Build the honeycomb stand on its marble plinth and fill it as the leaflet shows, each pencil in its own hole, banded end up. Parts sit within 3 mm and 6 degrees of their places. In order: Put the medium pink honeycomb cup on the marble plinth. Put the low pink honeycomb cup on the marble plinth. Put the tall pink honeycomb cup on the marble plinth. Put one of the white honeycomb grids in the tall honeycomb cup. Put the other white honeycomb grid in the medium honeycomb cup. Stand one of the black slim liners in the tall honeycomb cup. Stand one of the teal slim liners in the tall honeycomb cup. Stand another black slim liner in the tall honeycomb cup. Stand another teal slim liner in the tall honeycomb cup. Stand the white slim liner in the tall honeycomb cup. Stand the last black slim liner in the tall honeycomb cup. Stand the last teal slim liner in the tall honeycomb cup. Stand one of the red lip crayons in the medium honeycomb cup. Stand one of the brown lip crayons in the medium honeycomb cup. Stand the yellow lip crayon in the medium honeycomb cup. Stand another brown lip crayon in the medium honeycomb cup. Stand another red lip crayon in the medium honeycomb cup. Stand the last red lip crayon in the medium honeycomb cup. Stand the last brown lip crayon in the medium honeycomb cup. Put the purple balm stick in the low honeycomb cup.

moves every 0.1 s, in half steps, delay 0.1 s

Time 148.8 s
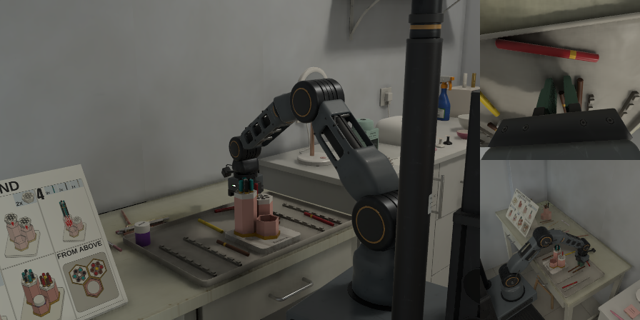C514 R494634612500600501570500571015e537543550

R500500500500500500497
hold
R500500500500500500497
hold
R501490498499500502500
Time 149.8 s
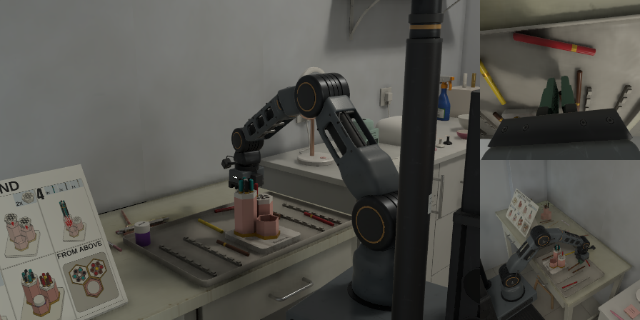C514 R494626610492600502567503574009e540538546

R498444478507484533500
R500442475510484532500
R502442474510484532500
R501442473510484532500
R502438471510484532500
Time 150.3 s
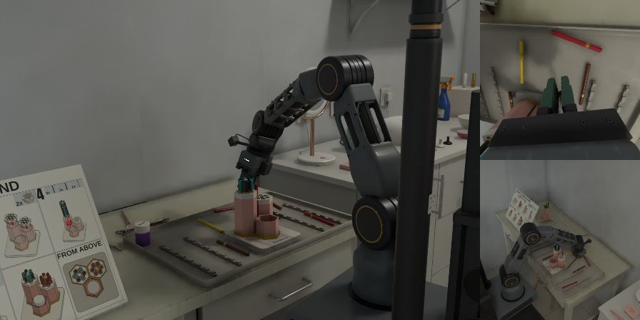C514 R494610604460591508552515584009e552527532

R504438468508484532500
R506438467508484532500
R506440467510484532500
R505440464509484534500
R505442464507482533500
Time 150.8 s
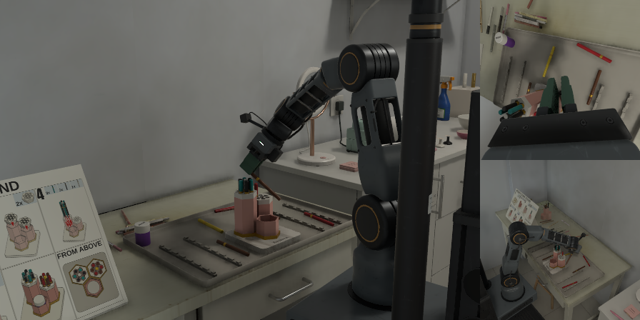C514 R495593595434574508533520592009e561522519

R507442465508482532500
R510444464510484532500
R510450464510484532500
R509452466510484532500
R508456468508484532500
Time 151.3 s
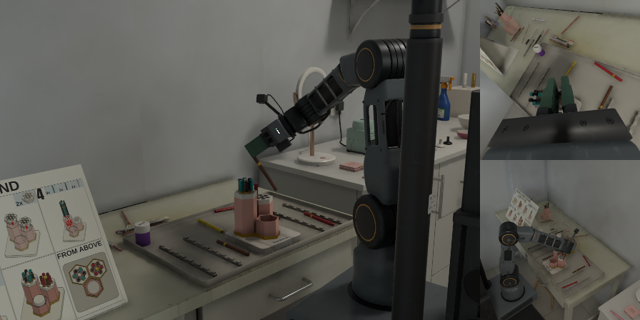C514 R497579586414551502513518597009e566520510

R508458468508484532500
R509464471510484532500
R509470471509482534500
R509476475507482533500
R508480477508484532500
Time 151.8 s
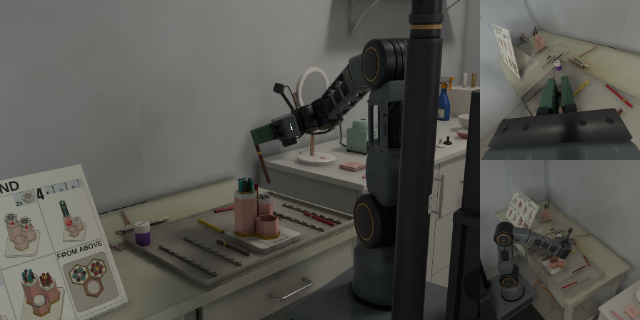C514 R500569578403523491493511599009e567520509

R506486480509486530500
R505494482507486529500
R502510488507488522500
R499530493502494513500
R497542496
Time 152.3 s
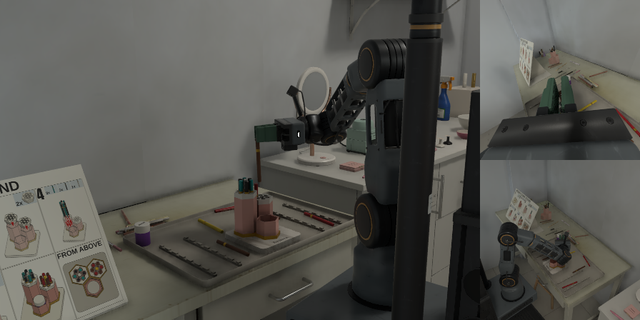C514 R501568573402501480480501598009e565520515

R497544501
R498534499
hold
hold
hold
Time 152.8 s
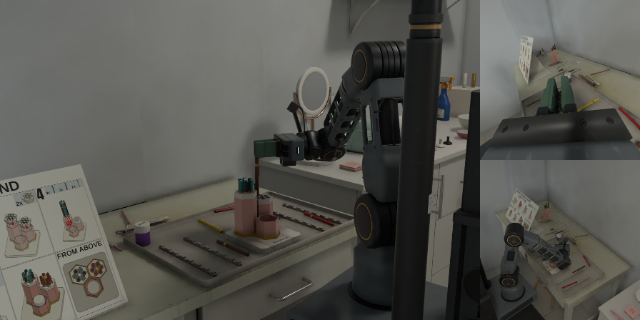C514 R501576573402500480480501598009e564521520

hold
R500510500
R500522500502498501500
R499542502
R499558502500500500500
